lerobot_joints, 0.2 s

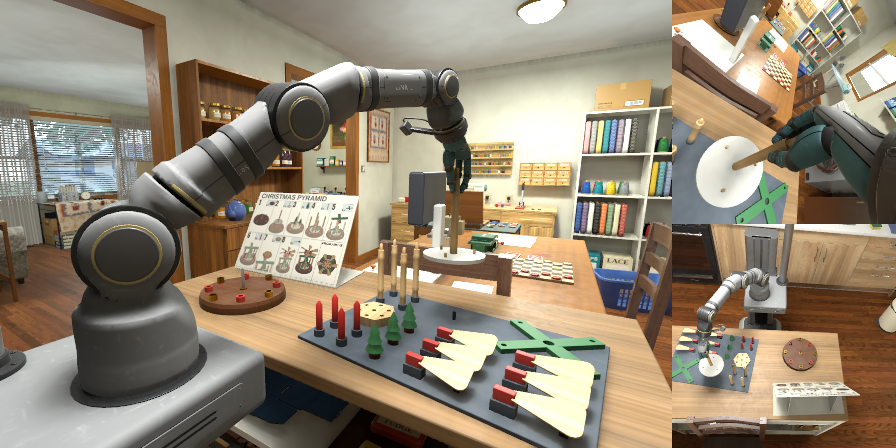R joints 30 45 15 39 -7 61 -6, 628 -230 1150, 0 0 -100, 96 -27 0, 9, tips 13 28 105, 20 49 106, 5 50 106. Torso joints 579. Base. Camera -141 -425 1190, 82 54 -16, 55 -83 0
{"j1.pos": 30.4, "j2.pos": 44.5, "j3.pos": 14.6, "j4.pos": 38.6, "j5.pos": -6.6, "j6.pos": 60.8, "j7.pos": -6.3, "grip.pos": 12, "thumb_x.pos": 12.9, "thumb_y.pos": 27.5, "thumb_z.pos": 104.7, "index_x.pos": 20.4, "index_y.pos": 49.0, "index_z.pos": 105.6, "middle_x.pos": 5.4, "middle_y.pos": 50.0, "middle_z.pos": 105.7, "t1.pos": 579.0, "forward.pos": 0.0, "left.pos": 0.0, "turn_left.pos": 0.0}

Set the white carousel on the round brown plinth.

{"j1.pos": 27.4, "j2.pos": 35.0, "j3.pos": 14.2, "j4.pos": 46.3, "j5.pos": -7.3, "j6.pos": 62.4, "j7.pos": -1.8, "grip.pos": 0, "thumb_x.pos": 13.7, "thumb_y.pos": 34.8, "thumb_z.pos": 102.8, "index_x.pos": 19.5, "index_y.pos": 45.1, "index_z.pos": 104.5, "middle_x.pos": 5.3, "middle_y.pos": 46.4, "middle_z.pos": 104.4, "t1.pos": 579.0, "forward.pos": 0.0, "left.pos": -0.1, "turn_left.pos": 0.0}
